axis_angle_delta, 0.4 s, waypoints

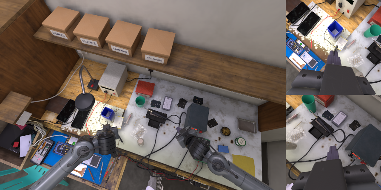R 334 -225 949, 55 11 -83, 41 -90 16, 0. L 370 163 998, 44 15 -89, 13 -99 -11, 2. Base. Head -6 66. Camera 219 -6 1748, 41 -4 -91, -10 -99 0

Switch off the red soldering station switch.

right position: -5.2 -9.3 -1.1; rotation: 0.21 -0.14 -0.97 32.6
left position: 4.1 0.5 0.7; rotation: 0.00 -0.22 0.98 30.2; gripper: 0.0
head: 0.2 -0.1
